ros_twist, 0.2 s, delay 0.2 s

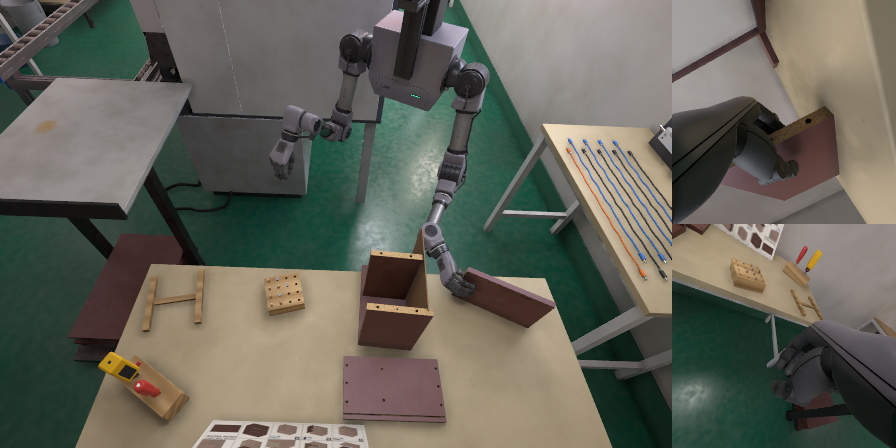R 464 -278 910, 0 1 -100, 100 -1 0, 17, tips 15 31 124, 22 63 125, 5 63 125, -11 40 66, -27 37 59. L 527 504 834, -5 98 -21, -100 -6 0, 28, tips 15 -25 124, 22 -67 126, 5 -68 125, -13 -68 122, -33 -69 109. Base. Camera 1223 347 1855, -54 -28 -79, -50 87 3

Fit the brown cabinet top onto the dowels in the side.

right_twist: {linear: {x: 0.000, y: 0.000, z: 0.000}, angular: {x: 0.00, y: 0.00, z: 0.00}}
right_gripper: {position: 0.017}
right_thumb: {thumb_x: 0.000, thumb_y: 0.000, thumb_z: 0.000}
right_index: {index_x: 0.000, index_y: 0.000, index_z: 0.000}
right_middle: {middle_x: 0.000, middle_y: 0.000, middle_z: 0.000}
right_ring: {ring_x: 0.000, ring_y: 0.000, ring_z: 0.000}
right_little: {little_x: 0.000, little_y: 0.000, little_z: 0.000}
left_twist: {linear: {x: 0.000, y: 0.000, z: 0.000}, angular: {x: 0.00, y: 0.00, z: 0.00}}
left_gripper: {position: 0.012}
left_thumb: {thumb_x: 0.000, thumb_y: -0.017, thumb_z: 0.000}
left_index: {index_x: -0.002, index_y: 0.017, index_z: 0.000}
left_middle: {middle_x: 0.000, middle_y: 0.016, middle_z: 0.000}
left_ring: {ring_x: 0.001, ring_y: 0.016, ring_z: 0.000}
left_little: {little_x: 0.004, little_y: 0.017, little_z: 0.000}
cmd_vel: {linear: {x: 0.000, y: 0.000}, angular: {z: 0.00}}
